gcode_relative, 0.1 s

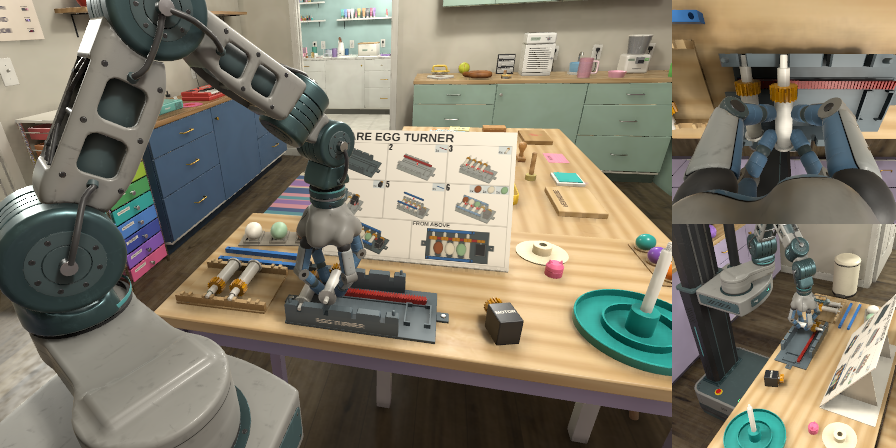R 438 -51 69, 0 0 -100, -67 -74 0, 32, tips 0 -26 156, 25 0 157, 0 25 157, -26 0 157. Base. Camera -148 -249 493, 85 27 -44, 28 -96 -4

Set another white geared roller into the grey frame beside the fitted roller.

G91 G1 X-0.9 Y1.0 Z-4.3 A0.0 B0.0 C0.0 S16.5
M100 (ring) 1.0 0.0 0.0
